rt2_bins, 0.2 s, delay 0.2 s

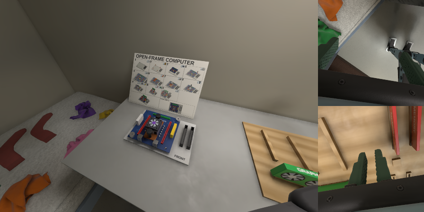R 272 -696 106, 0 1 -100, -51 -86 0, 16. L 358 460 102, -1 0 -100, 0 -100 0, 110. Base. Camera 220 -14 444, 74 -13 -66, -17 -99 0

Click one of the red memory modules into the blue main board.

0 121 118 117 128 128 128 219 128 128 128 128 128 128 0 128 128 128
